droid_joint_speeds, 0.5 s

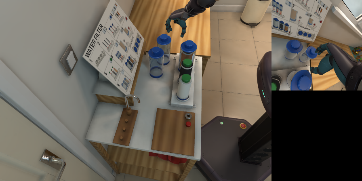R joints 53 27 29 112 112 -14 -118, 501 -232 248, -1 0 -100, 86 -51 0, 57, tips 15 11 125, 24 83 125, 7 83 126, -10 41 65, -21 40 59. Torso joints 799. Base. Camera 484 546 868, 19 -54 -82, -98 -20 -9

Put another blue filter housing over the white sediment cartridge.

[0.16, 0.40, 0.25, -0.35, 0.08, -0.11, -0.52, 0.40, 0.000, 0.000, 0.000, 0.000, 0.000, 0.000, 0.000, 0.000, 0.000, 0.000, -0.002, 0.002, -0.001, -0.002, 0.002, 0.000, 0.000, 0.000, 0.000]
